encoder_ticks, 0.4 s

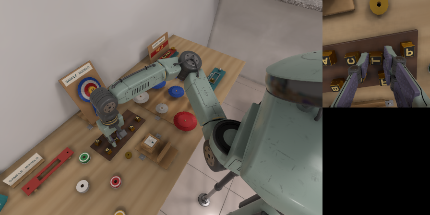R joints 45 107 -81 116 109 -91 85, 630 119 897, 0 0 -100, 20 98 0, 27. Torso joints 600. Base. Camera 293 351 1586, 30 -55 -78, -85 -52 4
2556,3262,1132,3372,3290,1017,3014,27,600,0,0,2048

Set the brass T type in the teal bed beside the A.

2557,3262,1132,3372,3290,1017,3014,14,600,0,0,2048
